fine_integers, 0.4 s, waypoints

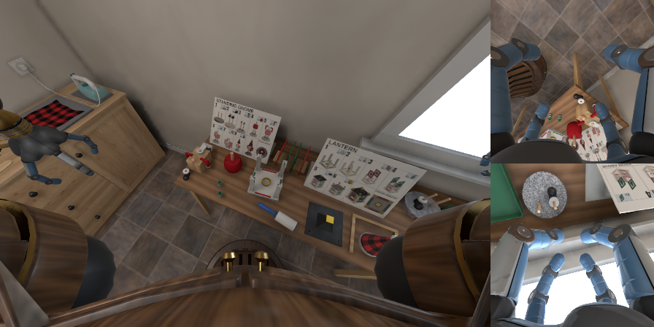R 404 -910 354, 17 14 -97, 95 22 20, 43, tips 0 -31 179, 31 0 179, 0 32 179, -31 0 179. L 440 647 343, 0 0 -100, 45 89 0, 130, tips 0 75 179, 74 0 179, 0 -74 179, -75 0 179. Base. Head 0 57. Camera 103 -1 869, 54 0 -84, 0 -100 0
40395,-90954,35406,18991,24218,3413,4299,0,-3094,17897,3077,-28,17879,-17,3165,17927,-3119,-39,17893,44023,64684,34347,7271,30543,14,12964,0,7486,17900,7439,1,17903,0,-7438,17904,-7455,1,17887,0,0,0,-11,9933

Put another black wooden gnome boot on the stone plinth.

42595,-81755,40988,19068,24108,3256,4314,0,-3054,17894,3088,-28,17875,-8,3165,17927,-3127,-38,17889,44012,64729,34304,7270,30538,-10,13045,0,7508,17832,7472,1,17904,0,-7466,17906,-7506,1,17871,8,-1,-1,-5,9935
